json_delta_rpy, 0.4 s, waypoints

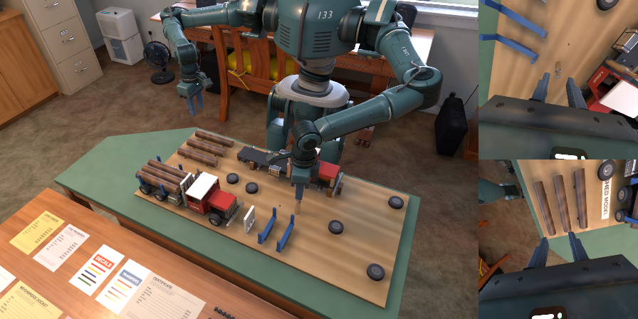R 375 -300 188, 0 0 -100, 100 0 0, 40. L 522 162 124, 0 0 -100, -97 -26 0, 33. Base. Camera 1116 342 845, -61 -39 -69, -49 87 -6

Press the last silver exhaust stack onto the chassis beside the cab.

{"right": {"position": {"x": 0.3, "y": 0.5, "z": 0.1}, "rotation": {"roll": -0.2, "pitch": 0.3, "yaw": 0.0}}, "left": {"position": {"x": 0.0, "y": 0.1, "z": -8.6}, "rotation": {"roll": 0.0, "pitch": 0.0, "yaw": 0.1}}}
